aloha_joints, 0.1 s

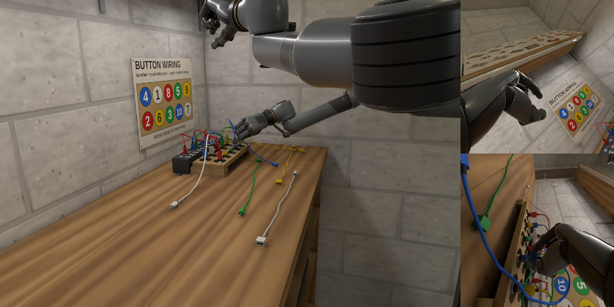R joints 24 58 -46 74 -16 28 19, 669 -279 942, 79 10 -60, 8 96 26, 3, tips 15 33 123, 25 60 125, 6 45 63, -14 43 56. L joints 16 78 -19 138 -4 -24 82, 541 121 1290, 71 -42 -57, -49 30 -82, 12, tips 16 -27 124, 25 -66 125, 6 -44 75, -13 -40 67. Torso joints 743. Base. Camera 152 840 1226, 42 -87 -27, -90 -43 -2
[0.271, 1.368, -0.340, 2.401, -0.074, -0.427, 1.433, 0.12, 0.016, -0.027, 0.124, 0.025, -0.066, 0.125, 0.006, -0.044, 0.075, -0.013, -0.040, 0.067, 0.415, 1.017, -0.806, 1.286, -0.282, 0.492, 0.323, 0.03, 0.015, 0.033, 0.123, 0.025, 0.060, 0.125, 0.006, 0.045, 0.063, -0.014, 0.043, 0.056, 0.743, 0.000, 0.000, 0.000]

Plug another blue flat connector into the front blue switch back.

[0.282, 1.366, -0.350, 2.396, -0.072, -0.428, 1.431, 0.13, 0.016, -0.027, 0.124, 0.026, -0.066, 0.125, 0.006, -0.044, 0.076, -0.013, -0.041, 0.067, 0.419, 0.986, -0.803, 1.233, -0.252, 0.541, 0.321, 0.00, 0.020, 0.053, 0.116, 0.023, 0.038, 0.116, 0.006, 0.045, 0.063, -0.013, 0.043, 0.056, 0.743, 0.000, 0.000, 0.000]
